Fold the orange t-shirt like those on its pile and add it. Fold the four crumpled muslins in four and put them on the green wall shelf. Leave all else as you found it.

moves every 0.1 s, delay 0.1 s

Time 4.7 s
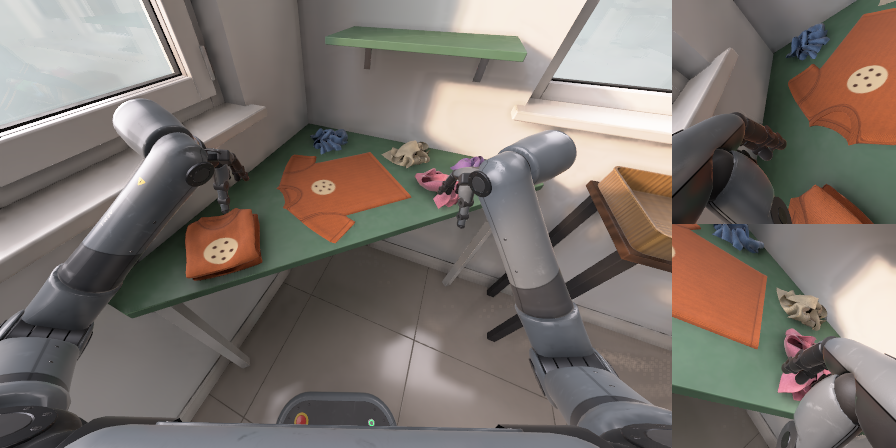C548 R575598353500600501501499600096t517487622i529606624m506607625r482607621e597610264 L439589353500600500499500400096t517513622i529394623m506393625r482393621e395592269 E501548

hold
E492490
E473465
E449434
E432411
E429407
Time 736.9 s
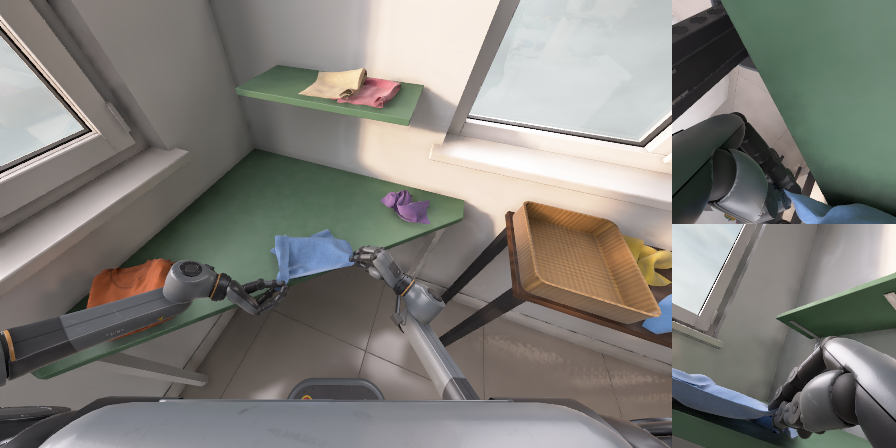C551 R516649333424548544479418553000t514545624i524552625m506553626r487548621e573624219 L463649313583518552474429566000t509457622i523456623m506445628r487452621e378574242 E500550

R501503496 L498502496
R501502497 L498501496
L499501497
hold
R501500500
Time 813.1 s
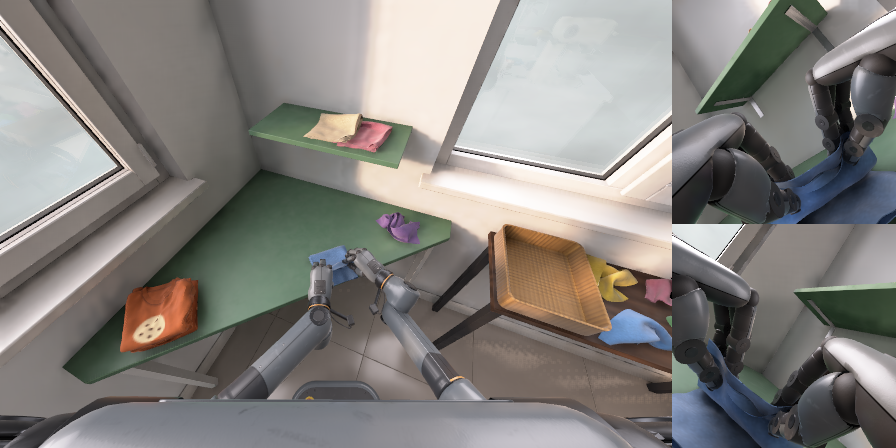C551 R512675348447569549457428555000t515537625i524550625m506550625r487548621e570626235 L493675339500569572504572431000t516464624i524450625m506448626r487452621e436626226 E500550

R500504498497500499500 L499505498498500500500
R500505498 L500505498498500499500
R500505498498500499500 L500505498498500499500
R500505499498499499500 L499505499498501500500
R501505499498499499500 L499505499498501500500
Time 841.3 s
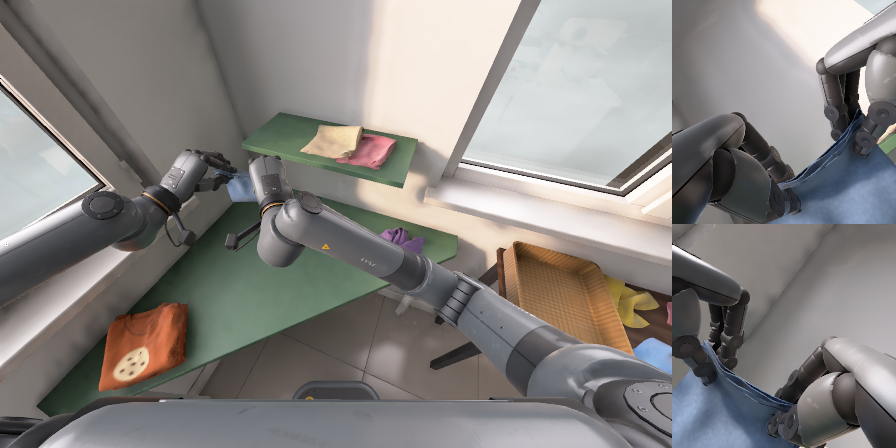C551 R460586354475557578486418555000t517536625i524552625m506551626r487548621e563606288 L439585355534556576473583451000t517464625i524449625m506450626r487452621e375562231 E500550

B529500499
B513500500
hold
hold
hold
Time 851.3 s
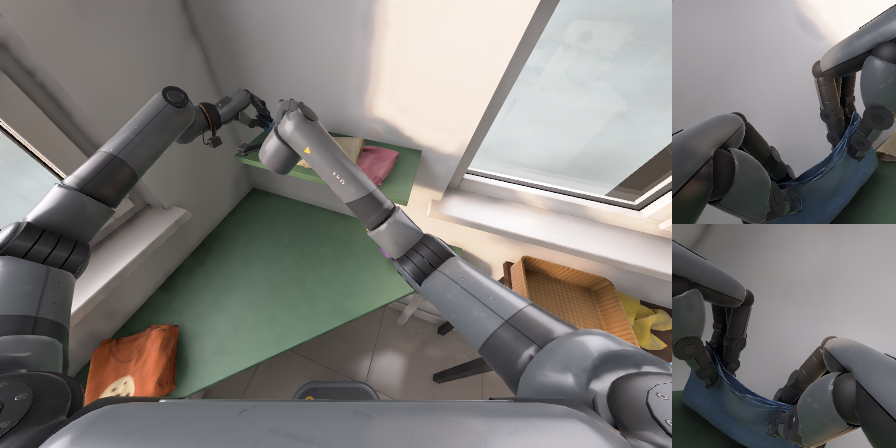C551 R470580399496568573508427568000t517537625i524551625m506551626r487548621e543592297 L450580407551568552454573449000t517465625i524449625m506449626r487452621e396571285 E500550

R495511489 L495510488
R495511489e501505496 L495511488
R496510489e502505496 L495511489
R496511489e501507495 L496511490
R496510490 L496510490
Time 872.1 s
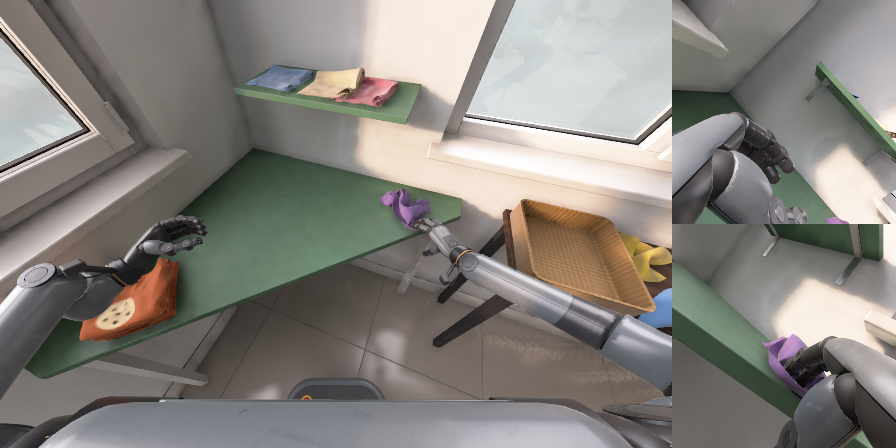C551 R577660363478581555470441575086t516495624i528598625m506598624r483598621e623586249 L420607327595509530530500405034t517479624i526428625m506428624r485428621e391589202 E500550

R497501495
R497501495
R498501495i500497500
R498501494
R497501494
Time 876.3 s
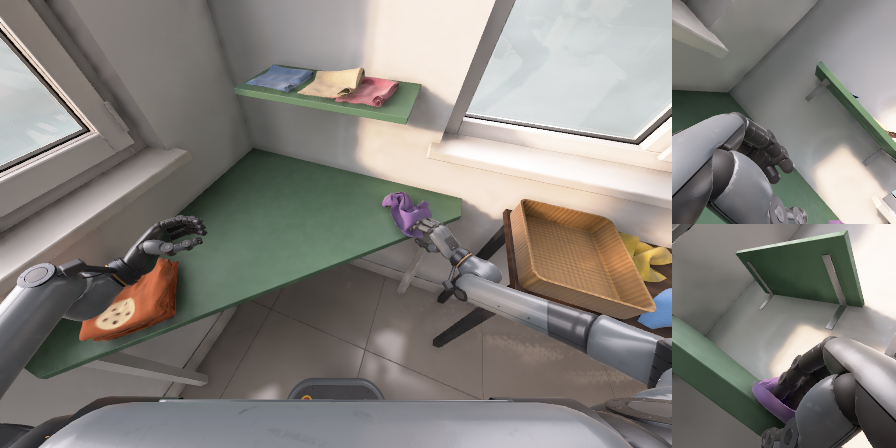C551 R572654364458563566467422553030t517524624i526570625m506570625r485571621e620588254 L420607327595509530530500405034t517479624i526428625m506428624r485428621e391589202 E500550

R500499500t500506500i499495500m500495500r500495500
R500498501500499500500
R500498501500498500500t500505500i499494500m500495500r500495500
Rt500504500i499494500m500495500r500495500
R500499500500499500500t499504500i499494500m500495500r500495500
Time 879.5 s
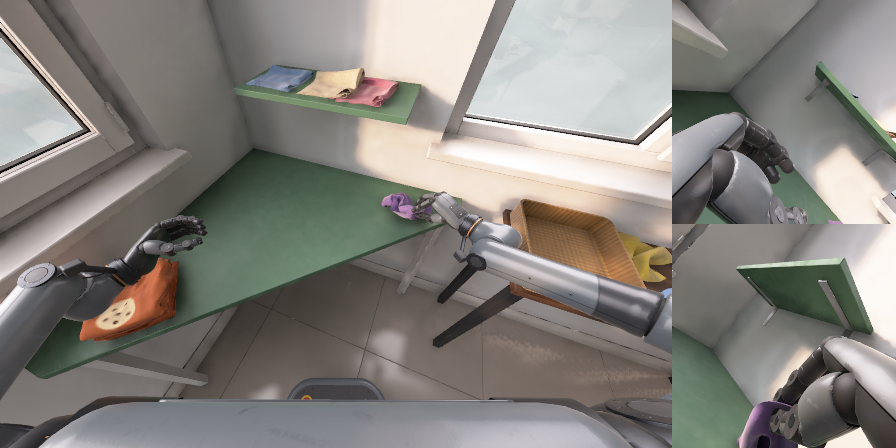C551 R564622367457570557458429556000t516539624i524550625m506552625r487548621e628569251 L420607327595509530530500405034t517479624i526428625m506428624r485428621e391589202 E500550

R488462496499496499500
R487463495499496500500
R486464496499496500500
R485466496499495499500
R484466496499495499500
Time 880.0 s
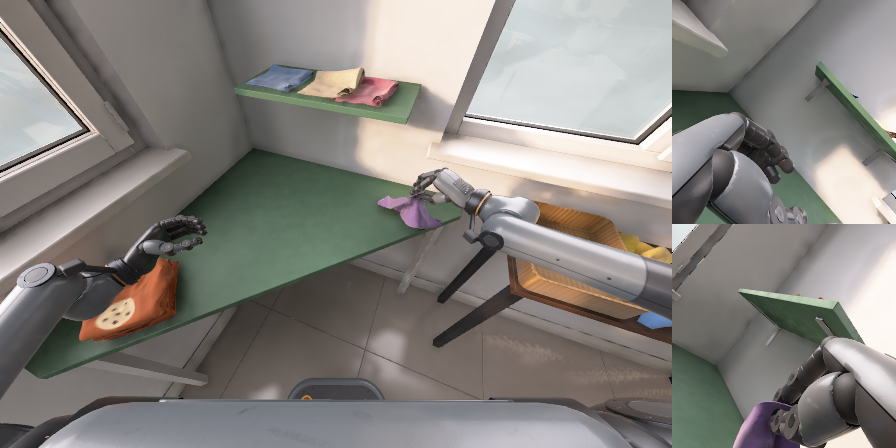C551 R557602364454572553454430554000t516539624i524550625m506552626r487548621e630558251 L420607327595509530530500405034t517479624i526428625m506428624r485428621e391589202 E500550

R483467495499496500500
R482467495499496500500
R480466494499495500500
R478467493499495500500
R477468493500495499500
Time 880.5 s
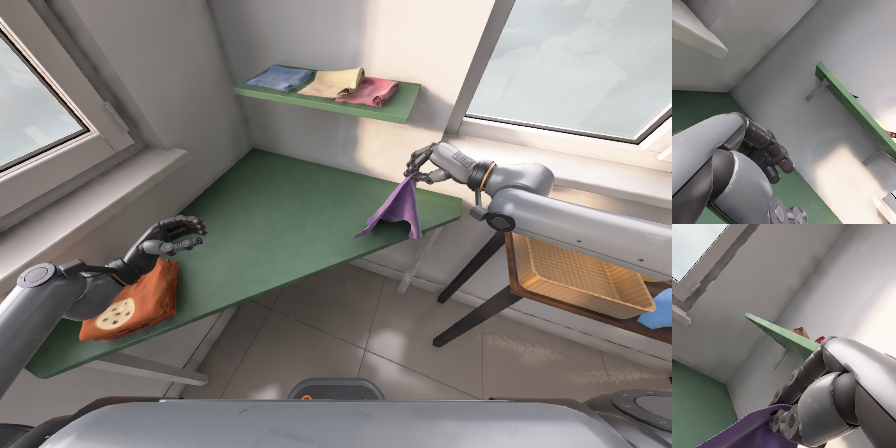C551 R547584361451573547448432551000t516539624i524550625m506552626r487548621e629547253 L420607327595509530530500405034t517479624i526428625m506428624r485428621e391589202 E500550

R475469493500495499500
R474470494499495500500
R474471495499494500500
R473472495500494499500
R472473496500494499500
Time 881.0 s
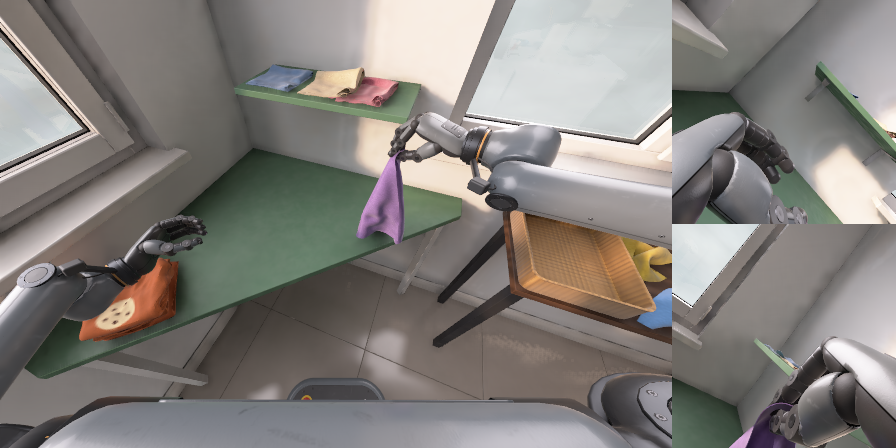C551 R533568357447574542443433547000t516539624i524550625m506552626r487548621e627537258 L420607327595509530530500405034t517479624i526428625m506428624r485428621e391589202 E500550

R471475497499494500500
R471477499499494500500e490484519
R471479501500495499500e489487520
R469482501500495500500
R468481501500495500500
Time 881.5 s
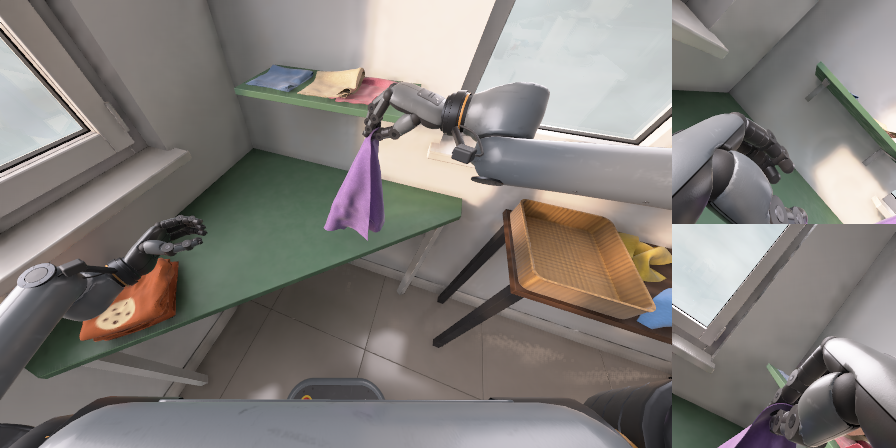C551 R517555356444575536437434541000t515540624i524550625m506553626r487548621e621528268 L420607327595509530530500405034t517479624i526428625m506428624r485428621e391589202 E500550

R467482502500495500500
R466482503500495500500
R465484504499495500500
R464485505500495500500
R464487505500495500500
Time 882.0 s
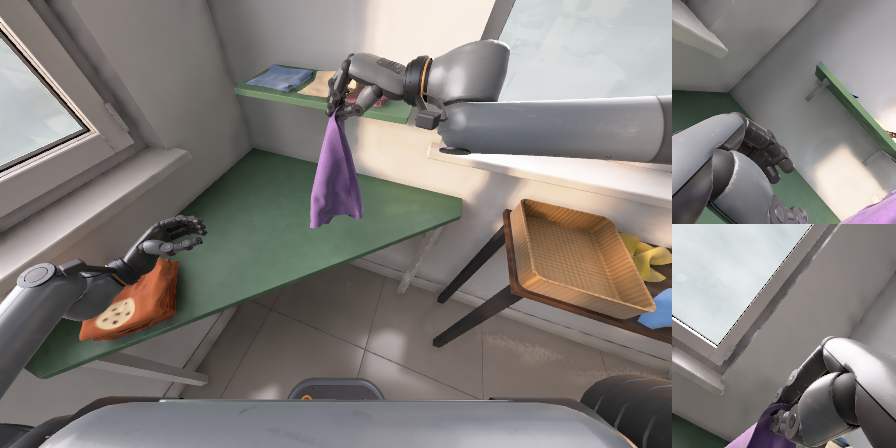C551 R498546357441575530433434535000t515540624i524550625m506553626r487548621e610520280 L420607327595509530530500405034t517479624i526428625m506428624r485428621e391589202 E500550

R466489505500495500500
R470491505500496500500
R478494504500497500500
R485496503
R493497501
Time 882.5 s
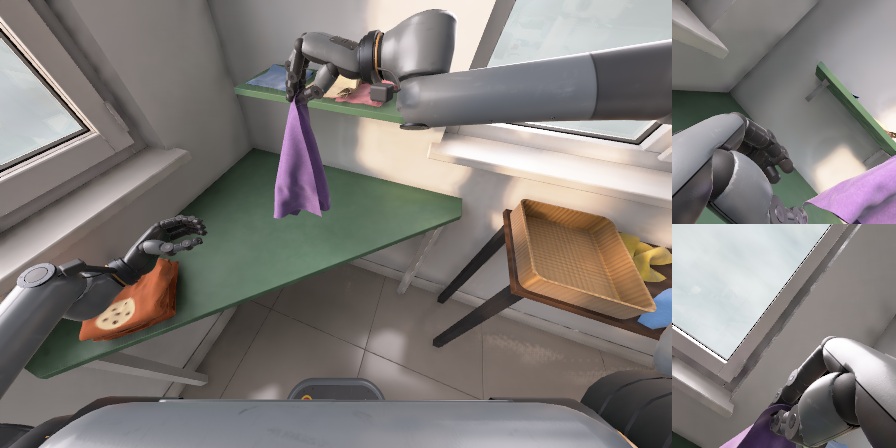C551 R482542359440576525430435530000t515540624i524550625m506553626r487548621e599515288 L420607327595509530530500405034t517479624i526428625m506428624r485428621e391589202 E500550

R498499500
hold
hold
hold
hold
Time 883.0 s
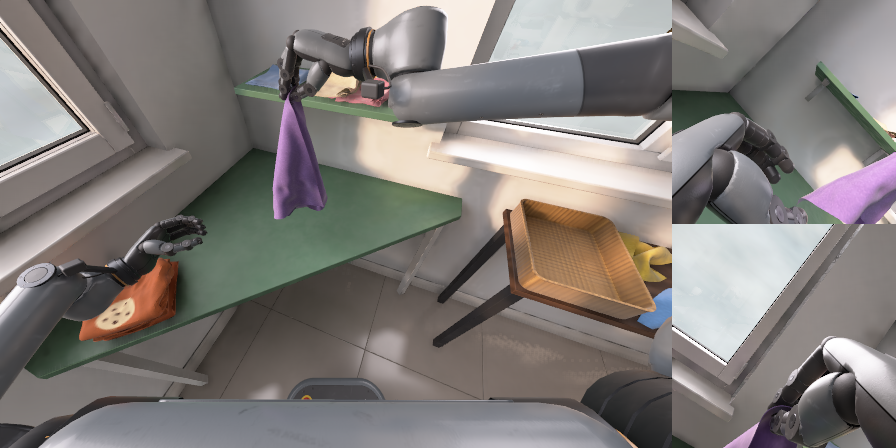C551 R480541359439575525431434530000t515540624i524550625m506553626r487548621e598515289 L420607327595509530530500405034t517479624i526428625m506428624r485428621e391589202 E500550

hold
hold
hold
hold
hold
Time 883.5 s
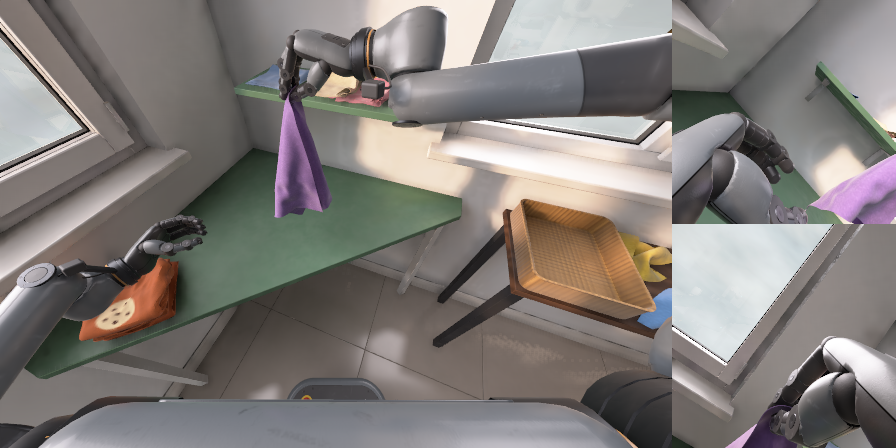C551 R480541359439575525431434530000t515540624i524550625m506553626r487548621e598515289 L420607327595509530530500405034t517479624i526428625m506428624r485428621e391589202 E500550

hold
hold
hold
hold
hold
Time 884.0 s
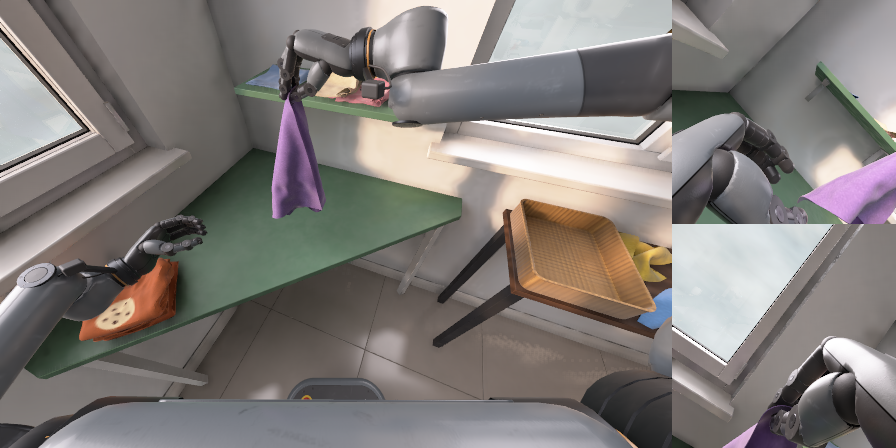C551 R480541359439575525431434530000t515540624i524550625m506553626r487548621e598515289 L420607327595509530530500405034t517479624i526428625m506428624r485428621e391589202 E500550

hold
hold
hold
hold
hold
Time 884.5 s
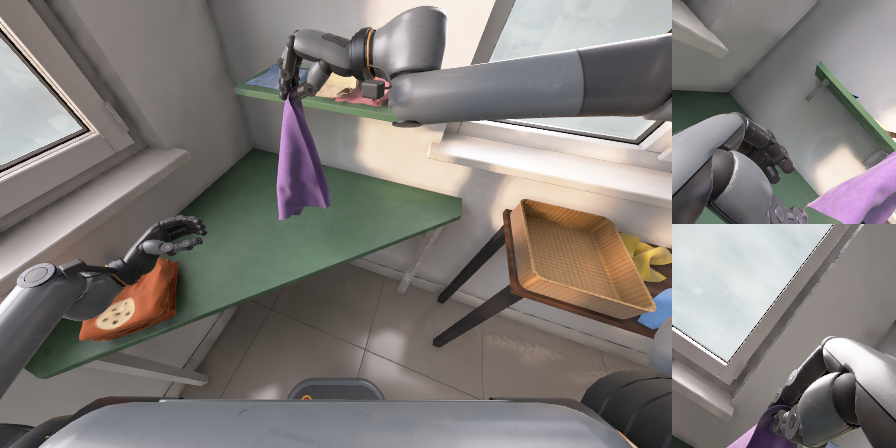C551 R480541359439575525431434530000t515540624i524550625m506553626r487548621e598515289 L420607327595509530530500405034t517479624i526428625m506428624r485428621e391589202 E500550

hold
hold
hold
hold
hold
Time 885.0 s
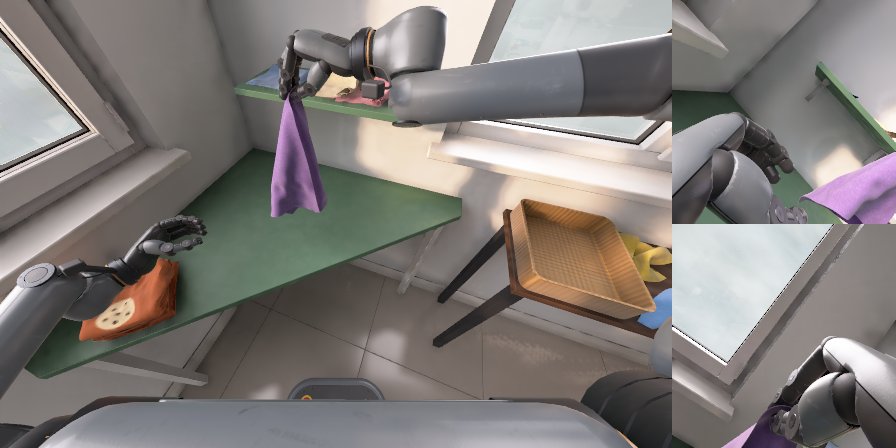C551 R480541359439575525431434530000t515540624i524550625m506553626r487548621e598515289 L420607327595509530530500405034t517479624i526428625m506428624r485428621e391589202 E500550

hold
hold
hold
hold
hold
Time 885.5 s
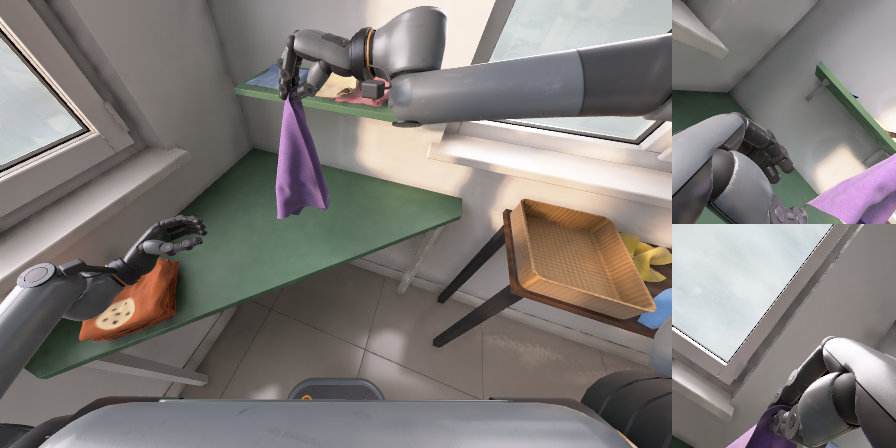C551 R480541359439575525431434530000t515540624i524550625m506553626r487548621e598515289 L420607327595509530530500405034t517479624i526428625m506428624r485428621e391589202 E500550

hold
hold
hold
hold
hold
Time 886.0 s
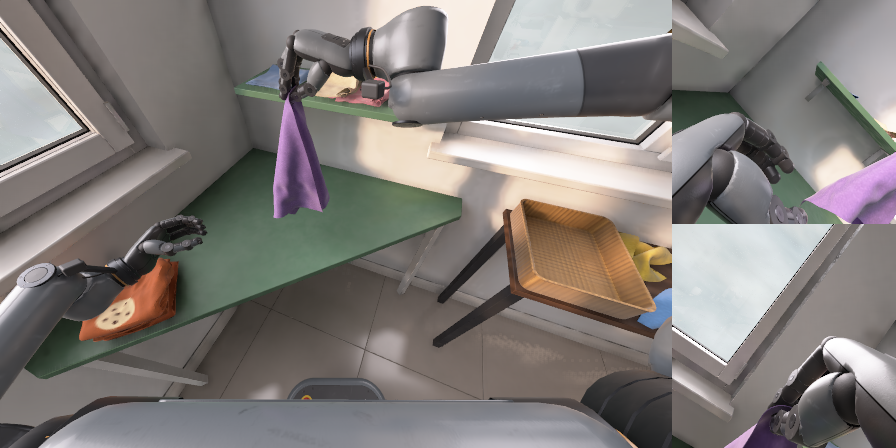C551 R480541359439575525431434530000t515540624i524550625m506553626r487548621e598515289 L420607327595509530530500405034t517479624i526428625m506428624r485428621e391589202 E500550

hold
hold
hold
hold
hold
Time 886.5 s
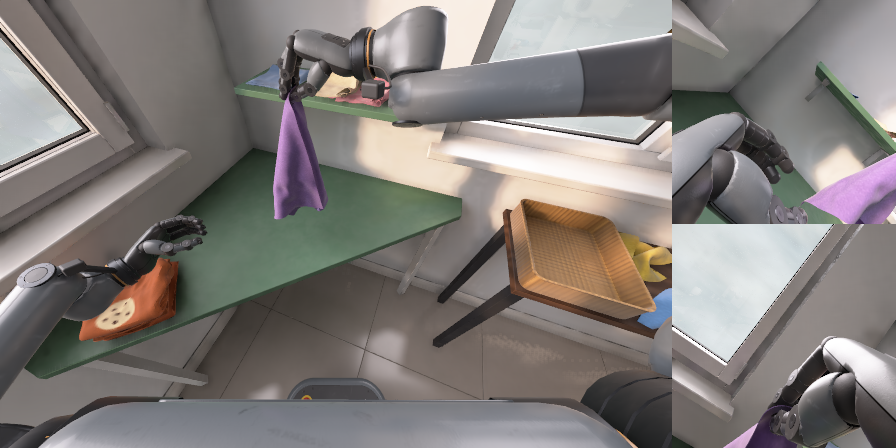C551 R480541359439575525431434530000t515540624i524550625m506553626r487548621e598515289 L420607327595509530530500405034t517479624i526428625m506428624r485428621e391589202 E500550

hold
hold
hold
hold
hold
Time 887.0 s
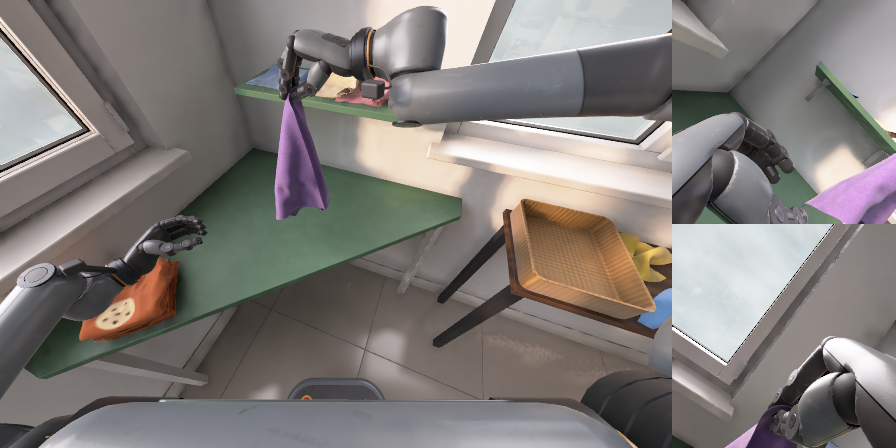C551 R480541359439575525431434530000t515540624i524550625m506553626r487548621e598515289 L420607327595509530530500405034t517479624i526428625m506428624r485428621e391589202 E500550

hold
hold
hold
hold
hold
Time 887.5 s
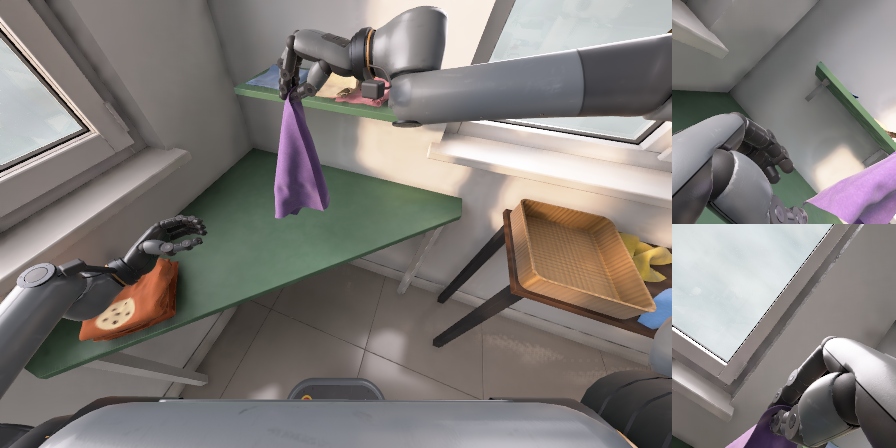C551 R480541359439575525431434530000t515540624i524550625m506553626r487548621e598515289 L420607327595509530530500405034t517479624i526428625m506428624r485428621e391589202 E500550

hold
hold
hold
hold
hold
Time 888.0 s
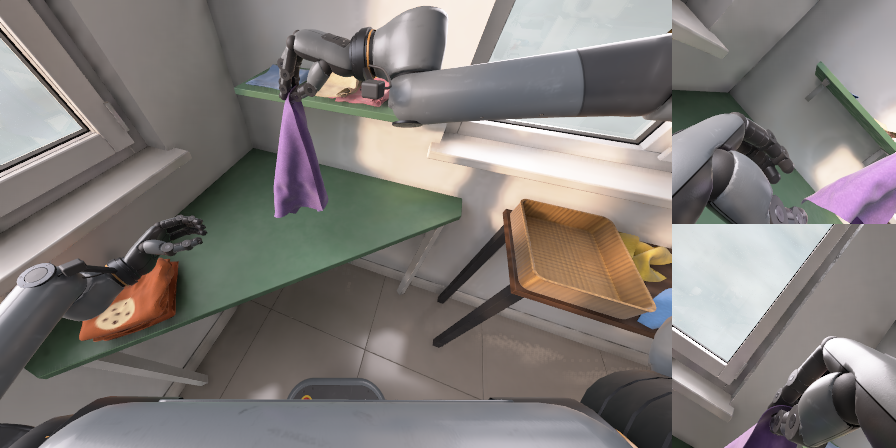C551 R480541359439575525431434530000t515540624i524550625m506553626r487548621e598515289 L420607327595509530530500405034t517479624i526428625m506428624r485428621e391589202 E500550

hold
hold
hold
hold
hold
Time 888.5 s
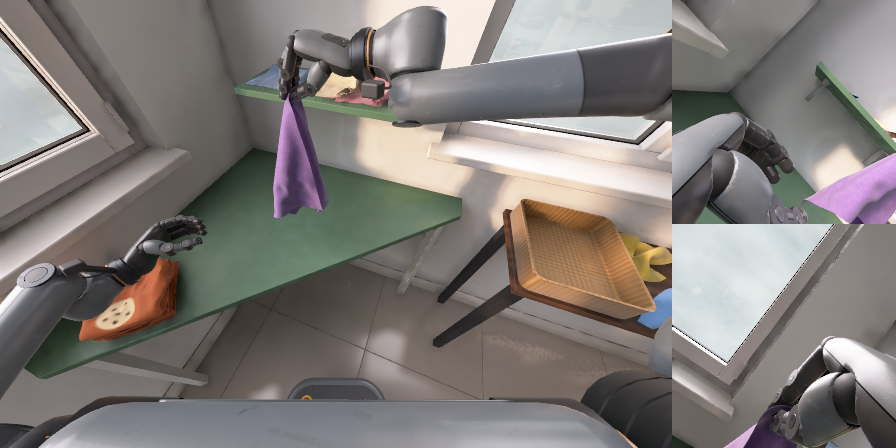C551 R480541359439575525431434530000t515540624i524550625m506553626r487548621e598515289 L420607327595509530530500405034t517479624i526428625m506428624r485428621e391589202 E500550

hold
hold
hold
hold
hold
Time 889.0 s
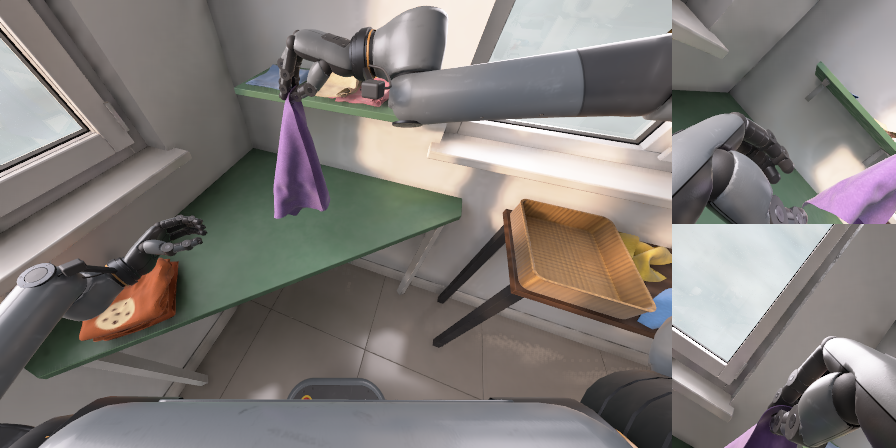C551 R480541359439575525431434530000t515540624i524550625m506553626r487548621e598515289 L420607327595509530530500405034t517479624i526428625m506428624r485428621e391589202 E500550

hold
hold
hold
hold
hold
hold
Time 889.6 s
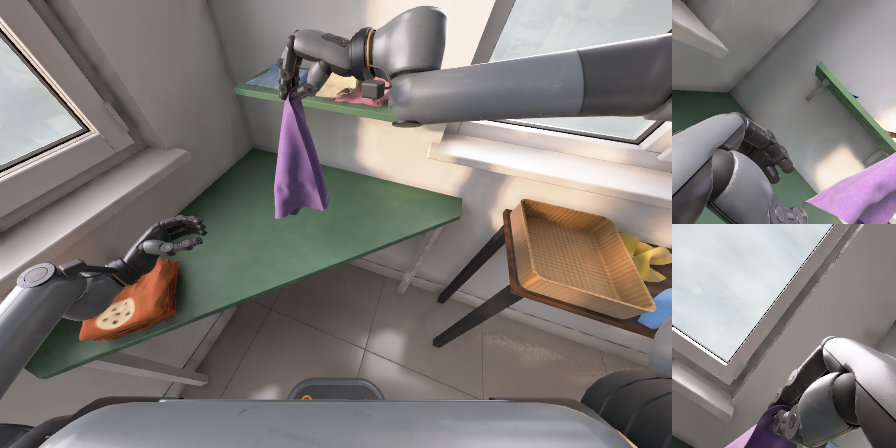C551 R480541359439575525431434530000t515540624i524550625m506553626r487548621e598515289 L420607327595509530530500405034t517479624i526428625m506428624r485428621e391589202 E500550

hold
hold
hold
hold
R500500500500501500500 L502500499
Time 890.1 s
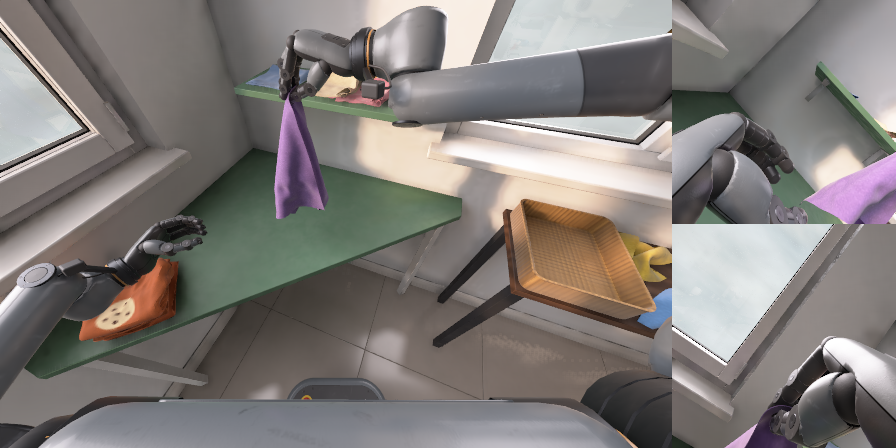C551 R480541359439575525431434530000t515540624i524550625m506553626r487548621e598515289 L420607327595509530530500405034t517479624i526428625m506428624r485428621e391589202 E500550

R500500500500503500500 L504500499500501500500
R499501500500505499500 L506499498
R499500500500507499500 L507499497500501500500
R500500500501509500500 L509499497500502500500
R500500500501510500500 L510499497500503500500
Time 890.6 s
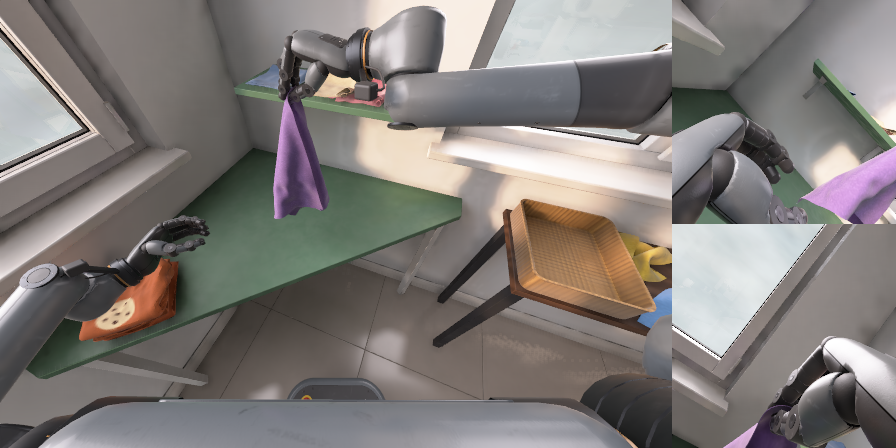C551 R480541360442576530433435536000t515540624i524550625m506553626r487548621e602526292 L422607326596509528528500404034t517479624i526428625m506428624r485428621e391589202 E500550

R500499501500510500500 L511499498
R499499501500510500500 L511500498500502500500
R499499500501511500500 L511500497500503500500
R499500500501510500500 L511499498500503500500
R499500501500510500500 L511499499500502500500
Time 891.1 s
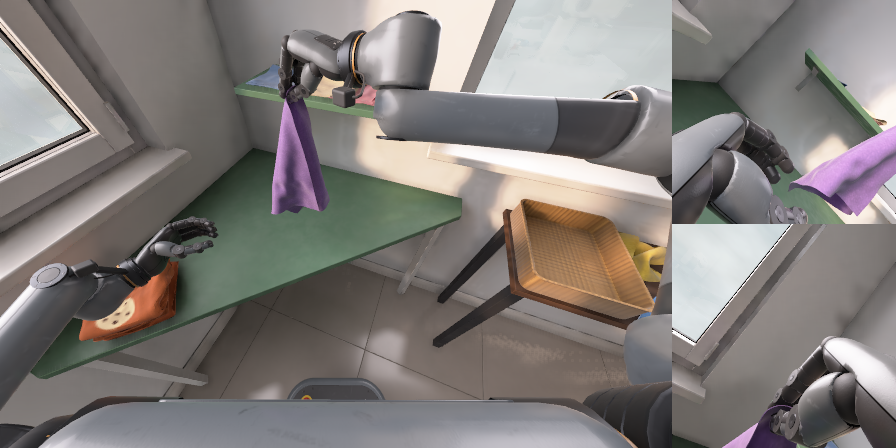C551 R480541361449575542442434548000t515540624i524550625m506553626r487548621e602535295 L428607324597509523523500403034t517479624i526428625m506428624r485428621e391589202 E500550

R499500501500510500500 L511499499500502500500
R499500501500510500500 L511499499501503500500
R499499501500510500500 L512499499501503500500e497498504
R498500500500510500500 L512499500500503500500e496497505
R499500501501510500500 L512500500500503500500
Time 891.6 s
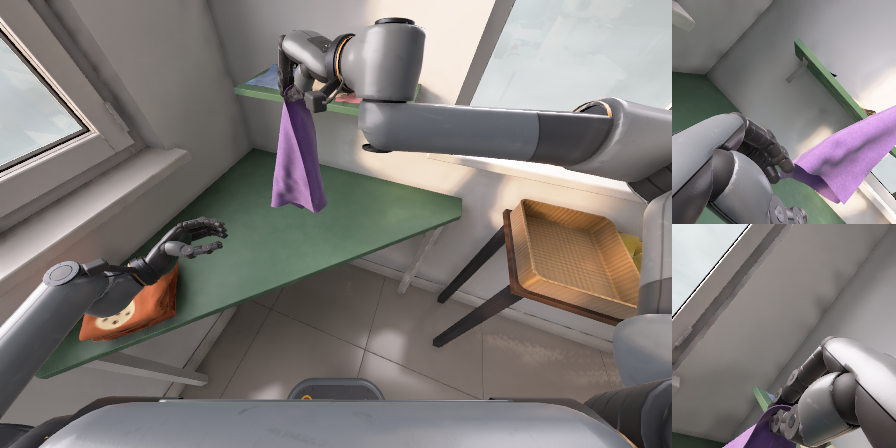C551 R480541362458575550452434558000t516539624i524551625m506553626r487548621e598537298 L435606324598509519519500402034t517479624i526428625m506428624r485428621e390589204 E500550

R499500501501510499500 L512500500500503500500
R499500501500510499500 L512499500500503500500
R498500501500510500500 L511499500500503500500
R499500501500510500500 L512499500500503500500
R499500501500510500500 L513499501500503500500
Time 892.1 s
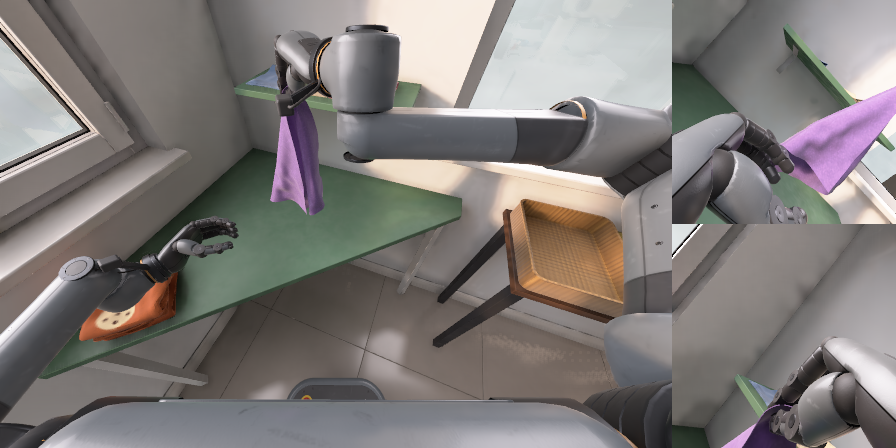C551 R480541362468575558463434566000t516540624i524551625m506553626r487548621e592537302 L441606324599509513513500401034t517479624i526428625m506428624r485428621e389589206 E500550

R499500502500510500500 L512500502500503500500
R499500502500510499500 L512500502500503500500
R498500501500510499500 L512500502500503500500
R499500501500510500500 L512500502500503500500
R499499501500510500500 L512499503500503500500e495497511
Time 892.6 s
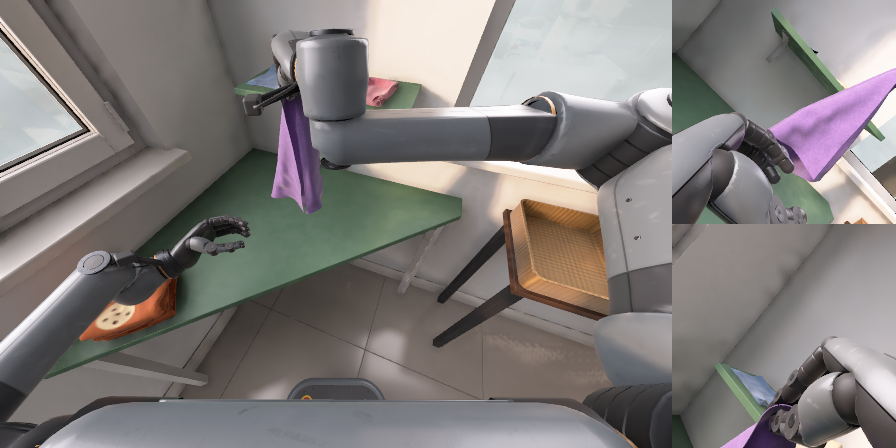C551 R479541363479575563476434571000t516540624i524551625m506553626r487548621e585536305 L448606324599508507507500400034t517479624i526428625m506428624r485428621e388590211 E500550

R499500501500510500500 L513499504500503500500e495497512
R498500502500510500500 L513499504500503501500
R498500502500510499500 L513500504500503501500
R499500501500510499500 L513500505500504500500
R499500501500510500500 L512500506500504500500
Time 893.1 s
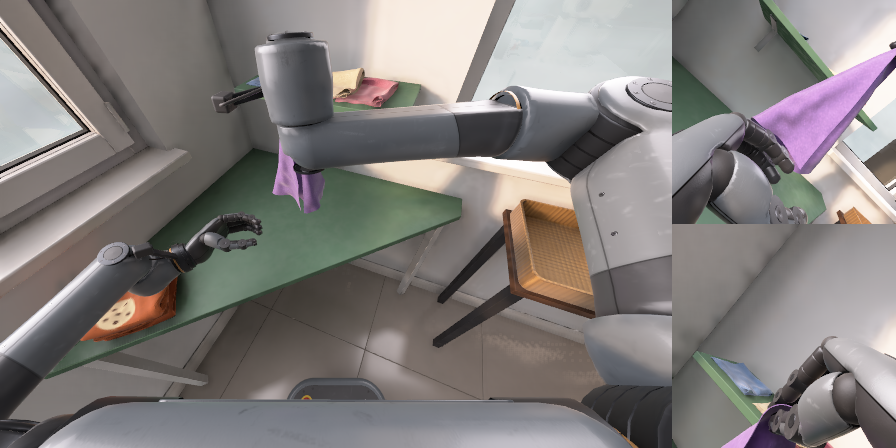C551 R479542364491575565490434575000t516539624i524551625m506553626r487548621e576534308 L455606327600509501501500400034t517479624i526428625m506428624r485428621e386590217 E500550

R499500502500510500500 L513499505500503500500
R498499502500511500500e481494503 L514499506500503500500
R498499502500511500500 L514499506500504500500
R498500502500510500500 L513500506500504500500
R498500502500510500500 L513500507500504500500
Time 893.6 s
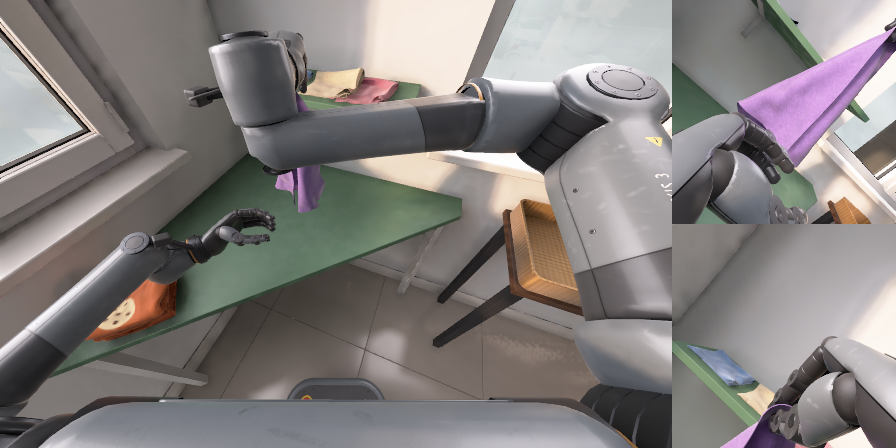C551 R479542365504575566505434575000t516539624i524551625m506553626r487548621e566532310 L462606330599508494494500400034t517479624i526428625m506428624r485428621e386592225 E500550

R499500502500510500500 L513499507500503501500
R499500501500508499500 L511499506500503501500
R499499501500506499500 L508500504
R499499500500504500500 L506500502500501500500
L503500501
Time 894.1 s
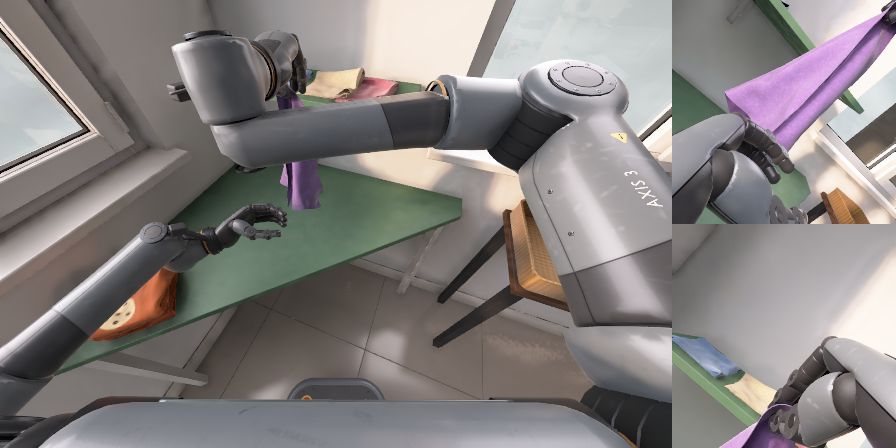C551 R478541366514575564515434574000t516539624i524551625m506553626r487548621e559532310 L468606333599509489489500401034t517479624i526428625m506428624r485428621e386593232 E500550

R501500500500501500500
R501500500
hold
hold
hold
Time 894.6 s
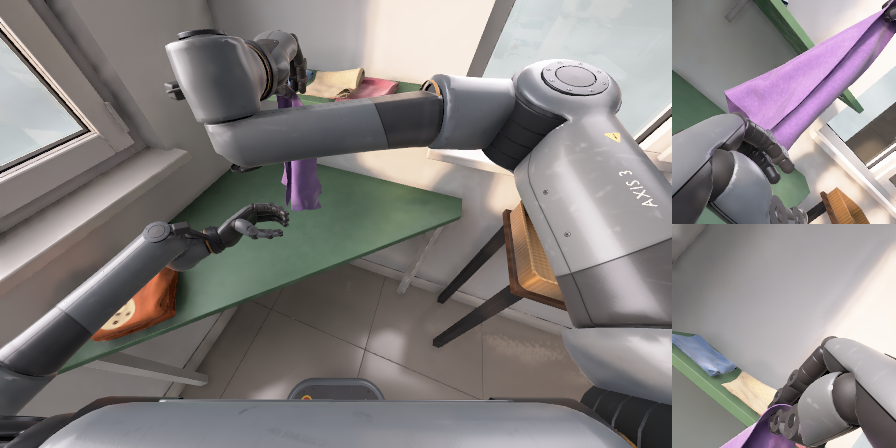C551 R478542366515575564516434573000t516539624i524551625m506553626r487548621e558532310 L468606333599509488488500401034t517479624i526428625m506428624r485428621e386593232 E500550

hold
hold
hold
hold
hold
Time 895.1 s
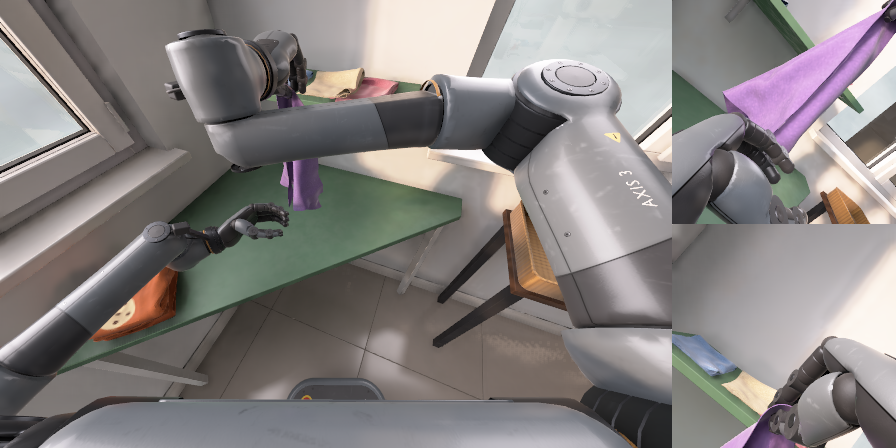C551 R478542366515575564516434573000t516539624i524551625m506553626r487548621e558532310 L468606333599509488488500401034t517479624i526428625m506428624r485428621e386593232 E500550

hold
hold
hold
hold
hold
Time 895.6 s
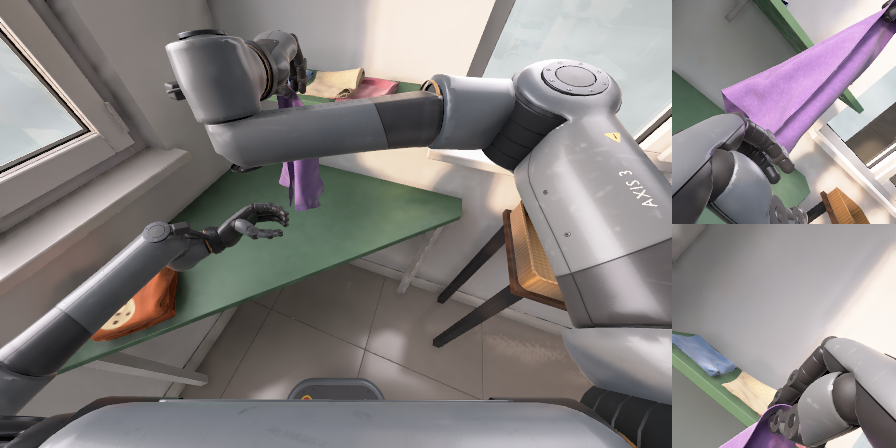C551 R478542366515575564516434573000t516539624i524551625m506553626r487548621e558532310 L468606333599509488488500401034t517479624i526428625m506428624r485428621e386593232 E500550

hold
hold
L500500499500498500500t500498500i500501500m500501500r500502500
L500499499500495500500t500499500m500499500r500504500
L501499499500492500500t501492499i500504500m500502500
L502499498500489499500t500498500i500502500e494490490
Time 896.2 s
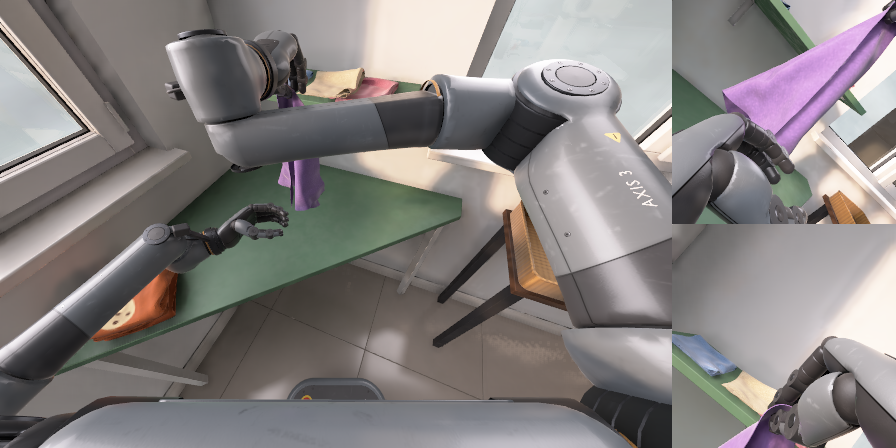C551 R478542366515575564516434573000t516539624i524551625m506553626r487548621e558532310 L468606333599509493493500400033t517477624i526428625m506428624r485430621e385592230 E500550

L502500498500486499500t500495499i500502500m500501500
L502500498500485500500t501487497i499507498m500504499
L502499497500484500500t499500500i500501500m500500501
L503499497500484500500t500495499i500504499m500502500
L503500498501484500500t499508502i500497501
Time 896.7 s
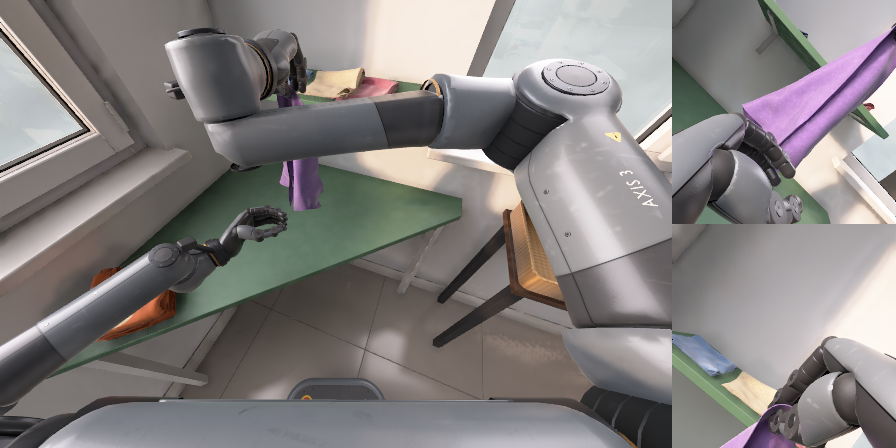C551 R478541366515575564516434573000t516539624i524551625m506553626r487548621e558532310 L469605333598508520520500402020t517468622i525434624m506430624r486432621e380580228 E500550

L502500498501484500500
L502499498500485499500i500498501m500501500
L503499498500485499500
L503500498501485500500e505515499
L504500498501486500500e515536483
